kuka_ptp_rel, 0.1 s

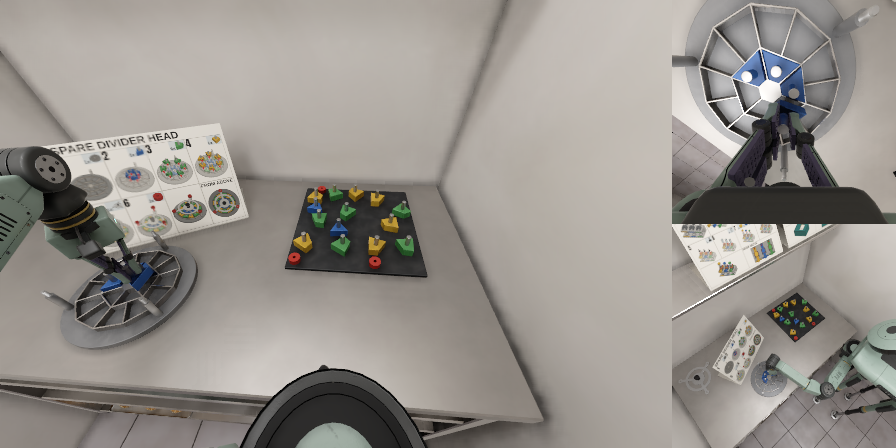R joints -99 101 80 86 80 101 147, 545 455 91, 0 0 -100, 70 -72 0, 10. Torso joints 592. Base. Camera 239 -2 507, 73 -2 -68, -2 -100 0

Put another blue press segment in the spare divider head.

PTP_REL {A1 0.13, A2 -0.17, A3 0.18, A4 -0.08, A5 0.17, A6 -0.16, A7 0.01}
GRIP(6.7)
